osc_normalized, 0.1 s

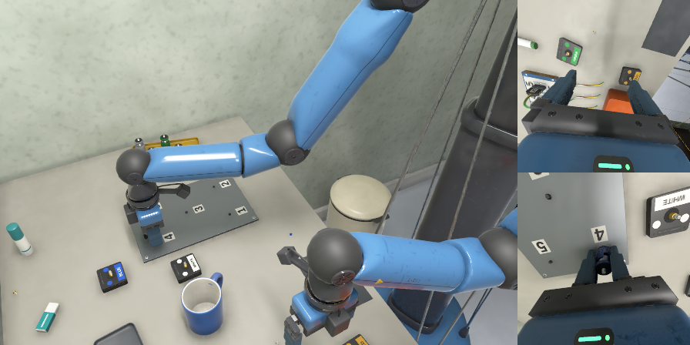R 475 -516 30, 0 0 -100, 40 92 0, 27. L 457 -60 133, 0 0 -100, -95 32 0, 94. Base. Camera 779 92 834, -54 -49 -69, -67 75 0

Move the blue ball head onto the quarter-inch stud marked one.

[0.000, 0.000, 0.000, 0.005, 0.005, 0.329, 0.99, 0.000, 0.000, 0.000, 0.000, 0.000, 0.000, -1.00, 0.000, 0.000, 0.000]
